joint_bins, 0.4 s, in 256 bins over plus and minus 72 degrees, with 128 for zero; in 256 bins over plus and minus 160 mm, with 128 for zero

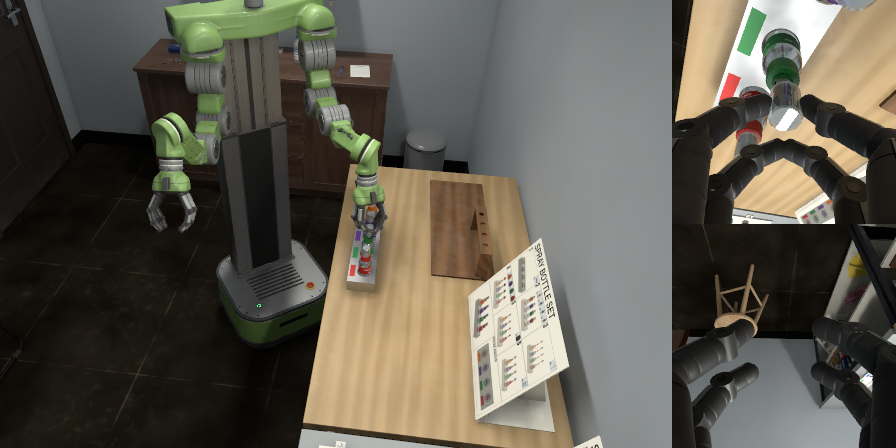R joints 32 -4 81 62 53 -138 -38, 521 -470 288, 43 -26 -87, 52 85 0, 40, tips 18 -28 146, 18 28 147, -18 28 146, -18 -28 146. L joints -12 16 68 26 36 -115 -51, 657 82 159, 27 -2 -96, 18 98 3, 16, tips 19 17 146, 18 -15 146, -18 -4 145, -18 5 145. Torso joints 741. Base. Camera 1704 -651 1254, -66 38 -65, 49 87 2

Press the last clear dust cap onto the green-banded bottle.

128 128 128 128 128 128 128 82 128 128 128 128 128 128 128 128 128 128 128 128 128 127 125 129 126 133 126 2 128 128 128 128 128 128 128 128 128 128 128 128 128 128 128 128
